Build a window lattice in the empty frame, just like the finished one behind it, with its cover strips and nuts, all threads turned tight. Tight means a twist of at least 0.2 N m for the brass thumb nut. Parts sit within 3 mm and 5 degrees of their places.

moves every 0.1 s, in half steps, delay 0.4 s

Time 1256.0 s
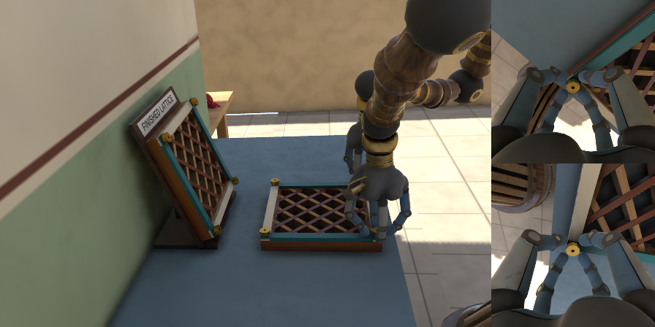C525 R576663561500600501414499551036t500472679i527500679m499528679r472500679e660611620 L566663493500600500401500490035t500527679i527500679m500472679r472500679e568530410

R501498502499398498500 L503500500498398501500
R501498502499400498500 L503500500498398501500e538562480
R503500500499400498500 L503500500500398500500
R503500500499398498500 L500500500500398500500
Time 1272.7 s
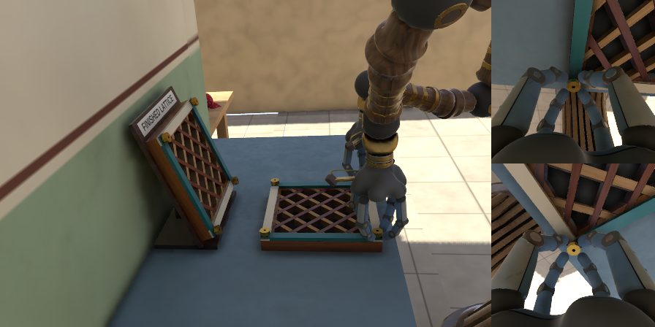C525 R576663561500600501476499597035t500473679i527500678m499528678r473500679e669620598 L566663493500600500422500562035t500528679i527500679m499473679r472500679e564520417

R501498502499400498500 L503500500500400500500
R501498502499400498500i501500500e446444580 L503500500500398500500
R503500500497400500500 L503500500500398500500
R503500500497398500500 L503500500500400503500
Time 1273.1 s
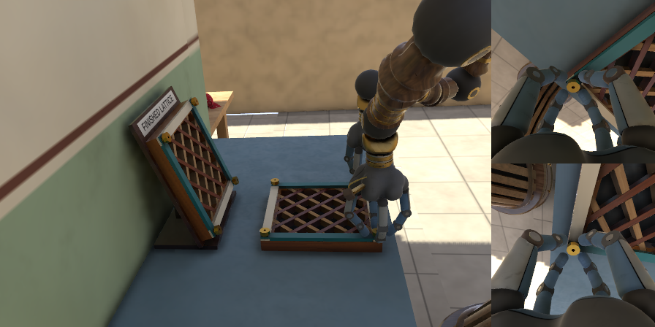C525 R576663561500600501415499553035t500473679i527500679m500527679r472500679e660612620 L566663493500600500401500489036t500528679i527500679m499472679r472500679e569532408

R500498500499400498500 L503500500498400501500e536558478
R500498500499400498500 L503500500500400500500
R501498502499400498500 L502500499500398500500
R501498502499400498500 L503500500498398501500
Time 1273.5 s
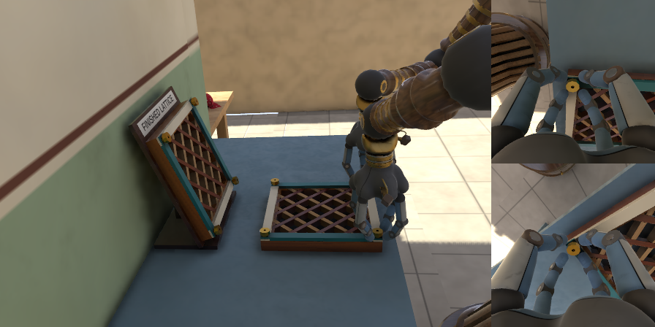C525 R576663561499600501403500477035t500473679i528500679m500527679r472500679e649599636 L566663493500600500437500422036t500528679i527500679m499472679r472500679e578546400

R503498500497400500500 L503500500498400501500e543564493
R503500500497400500500 L501500502500400500500
R501498502500400500500e441426522 L501498502501400502500
R500498500500400500500 L503500500498398501500
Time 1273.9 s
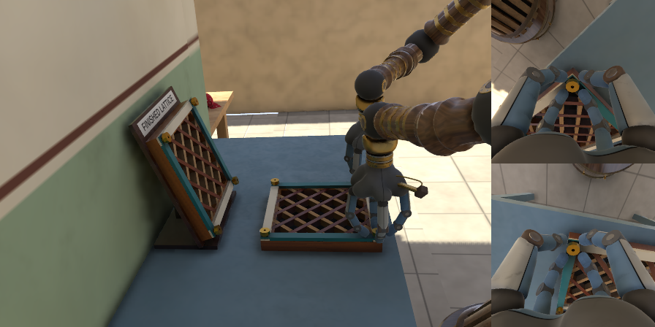C525 R576662561500600501447501415035t500473679i528500679m500527679r472500679e636584646 L566663493501600500511500401036t500528679i527500679m499472679r472500679e588561396

R502498499499400498500 L502500499498398501500e553566511
R503498500499400498500 L503500500498400501500
R501498502499398498500 L503500500500400500500
R501500502500398500500 L503500500500400500500e561566525
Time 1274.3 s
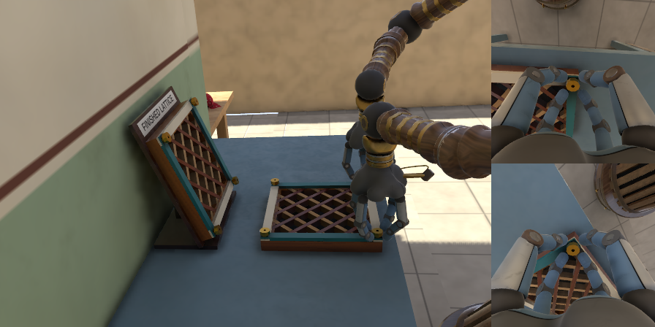C525 R576663561500600501522501402035t500473679i528500679m500527679r472500679e624568651 L566663493501600500578500437036t500528679i527500679m499472679r472500679e599576396

R502498499498400501500 L502500499498400501500
R502498499499400498500 L503500500498398501500
R501498502500400500500 L503500500498398501500e563564546
R501498502500400500500 L501500502498400501500
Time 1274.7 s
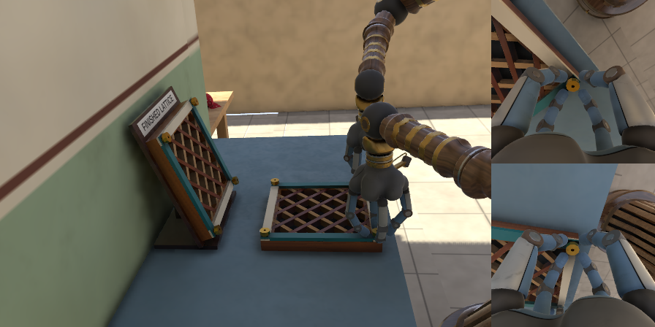C525 R576663562500600501584500446035t500473679i528500679m500527679r472500679e613553651 L566663493501600501599499510036t500528679i527500679m499472679r472500679e613591400

R503500500499400498500 L501500502498400501500e561556559
R502500499499400498500 L503500500498400501500
R500498500500406500500 L503498500498406501500
R503498500500442500500 L503498500498442501500e531524542
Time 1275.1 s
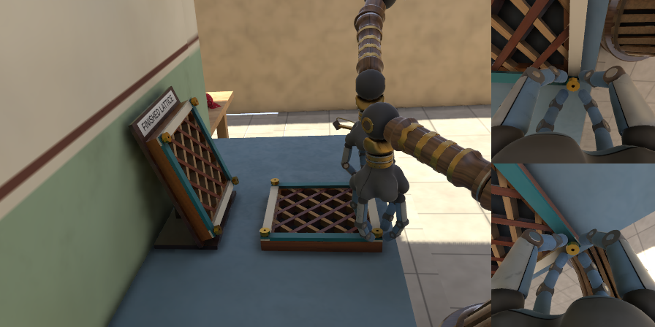C525 R576663562500600500598500521035t500473679i528500679m500527679r472500679e603540647 L566663493501600501563499577036t500528679i527500679m499472679r472500679e628605410

R503498500
hold
hold
L503500500498500501500
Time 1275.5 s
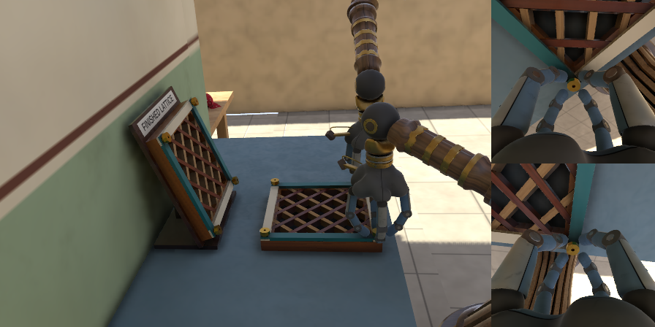C525 R576663561500600500566500575035t500473679i528500679m500527679r472500679e596530642 L566663493501600501504499600036t500528679i527500679m499472679r472500679e640614423

hold
R502500499
R502502499
hold
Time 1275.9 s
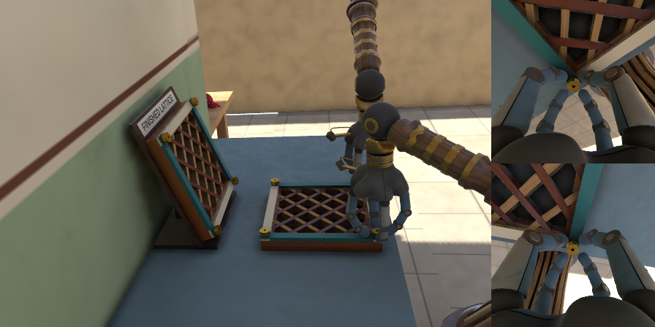C525 R576662562500600500566500575035t500473679i528500679m500527679r472500679e596530642 L566663493500600500503500600036t500528679i527500679m499472679r472500679e639614422

hold
hold
Rt500505500i495500500m500495500r506500500 Lt500495500i495500500m501505500r505500500
R502500499
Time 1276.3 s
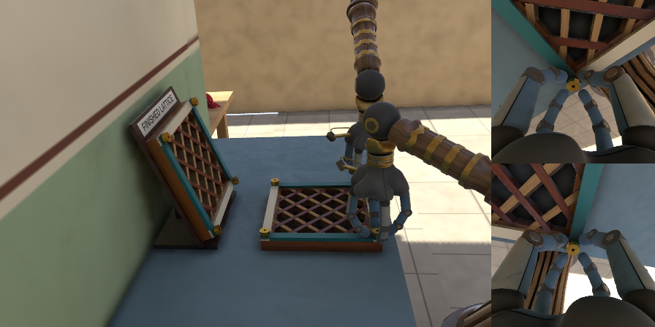C525 R576663561500600500566500575035t500473679i528500679m500527679r472500679e596530642 L566663493500600500503500600036t500528679i527500679m499472679r472500679e639614422

Rt500506500i495500500m500494500r506500500 Lt500495500i494500500m500505500r505500500
Rt500506500i494500500m500494500r506500500 L502500499500502500500t500494500i494500500m500506500r506500500
R503500500500502500500t500506500i494500500m500494500r506500500 Li494500500m500506500r506500500
R503500500500504500500t500500499i494500499m500499499r502500499 L502500499500504500500t500500499i499500499m500506499r506500499
R501500502500512500500t500506497i493500496m500492496r508500496 L502500499500512500500t500494497i492500496m500507497r507500497
R501500502500524500500t500516491i480500488m500479488r521500487 L502500499500524500500t500485492i479500488m500519489r519500489
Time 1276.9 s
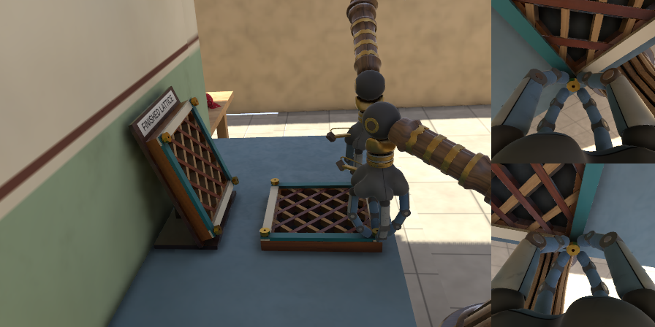C525 R576663561500600500566500575024t500478679i523500679m500522679r478500679e596530642 L566663493500600500504500600026t500522679i522500679m500477679r477500679e639614422

R502500499500554500500t500524486i470501480m500469480r532500479 L502500499500554500500t500476487i468500480m500529480r530500480
R502498499500582500500t500525484i467502477m499466477r535499476e528542521 L502500499500584500500t500475484i466501476m501533476r534499476e445456442
R503498500501594502500t500524485r533498477 L502498499500596500500t500476485i467502477m502532477r533498477
R503498500501596502500m497467477r533497477 L502498499502598499500i468504478m503532478e434442441
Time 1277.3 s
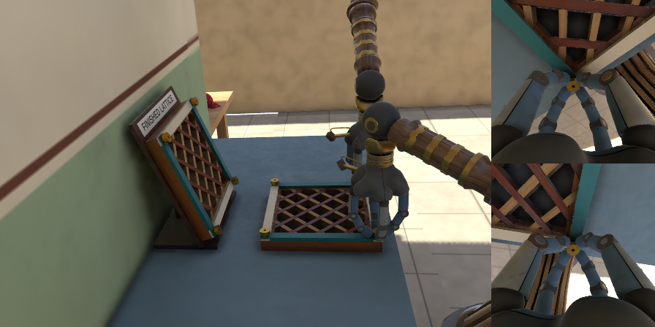C525 R576663561500600500571500570020t500480679i520499679m500520679r480501680e597532643 L566663493500600500511500599020t500521679i520499679m500481679r480500680e638613420

R503498500500598500500 L503498497502598499500
R503498500500598500500i468503478r533496478 L503498497500598500500r533497477
R503498500501596502500 L502496499500598500500e432432460
R503498500501596502500 L502496499502598499500
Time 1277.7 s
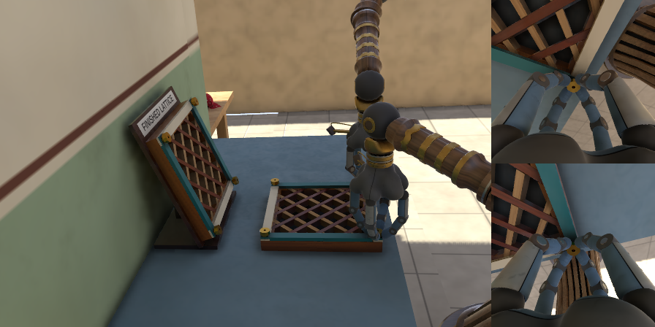C525 R576663561500600500599500516017t500482679i519498678m502519679r482502678e605543648 L566663493500600500567501574017t500519679i518498678m498482678r481501679e625602408

R503498500500596500500 L500498497502600499500
R503498500500596500500 L500496497500600500500e437430479
R503498500500596500500i468503478m496467477r533496477 L500496497500598500500i468505478m504532478
R504498499500596500500e542558492 L500496497500598500500
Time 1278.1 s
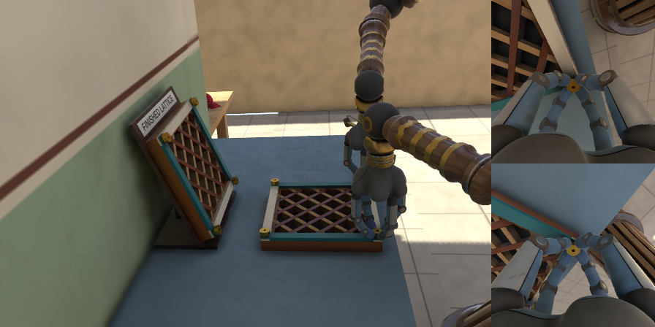C525 R576663561500600500583500444017t500482679i519499678m502519679r482502679e615556651 L566663493500600500600500509017t500519679i518498678m499482678r481501678e610588399

R504498499502596499500 L500496497500598500500
R503498497502596499500 L500496497500598500500e442426501
R503498497501596502500 L500496497500598500500
R504496499501590502500 L500496497500592500500
